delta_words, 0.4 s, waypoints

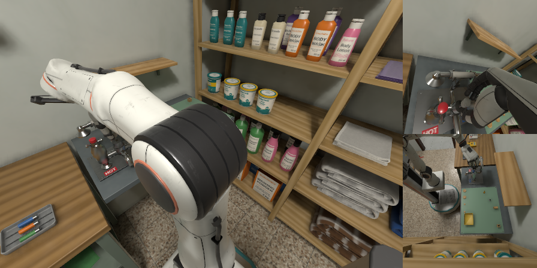R -356 409 524, 0 100 0, -7 0 100, 35, tips 21 38 177, 34 95 178, 9 94 178, -14 57 94, -30 55 85. Base. Head -51 39. Camera 1429, 0 63 78, 100 0 0

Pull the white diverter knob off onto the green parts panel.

R down 2 near 1 tipaway 0 close 7t500505500i500496500m500497500r500500500l500500500
